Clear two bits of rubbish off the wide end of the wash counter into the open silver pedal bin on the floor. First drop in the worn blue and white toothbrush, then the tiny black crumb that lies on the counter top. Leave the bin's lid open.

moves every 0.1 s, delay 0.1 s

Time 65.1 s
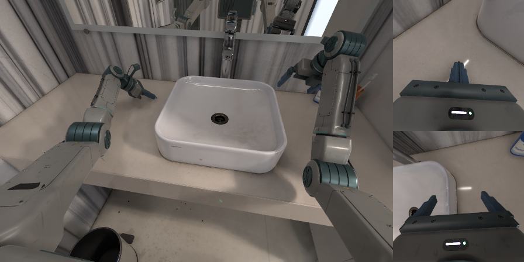C545 R590593401490587548598518488110e582604308 L441631442563571532546500411001e419595334 E510545

L500494498
L500488498
L500479498
L500474498
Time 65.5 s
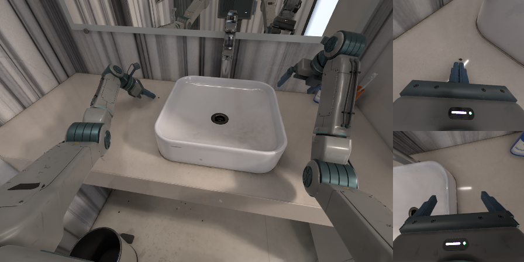C545 R590593400490587548598518488110e582604307 L441630442563571532546500411001e419595334 E510545

L501475498
L501480498
L501487499
hold
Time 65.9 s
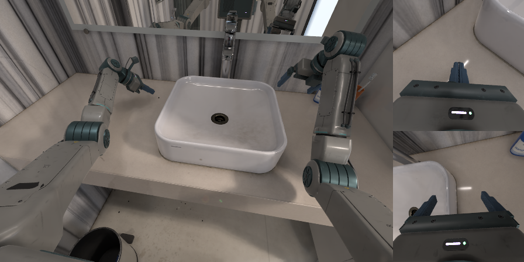C545 R590593400490587548598518488110e582604308 L441623442563571532546500411001e418594334 E510545

hold
hold
L500498498
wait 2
L500498498500500500540
L501498498500500500540
L501498498500500500540
L501498498500500501540
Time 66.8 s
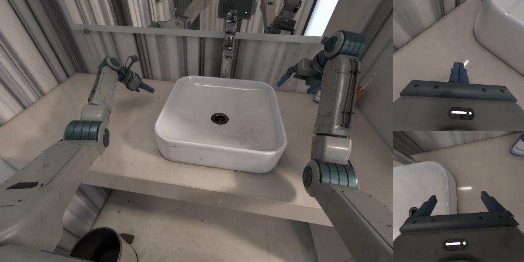C545 R590593400490587548598518488110e582604307 L441622442563571532546500411001e418593334 E510545

L500498498500500501540
L500498499500500500529
hold
hold
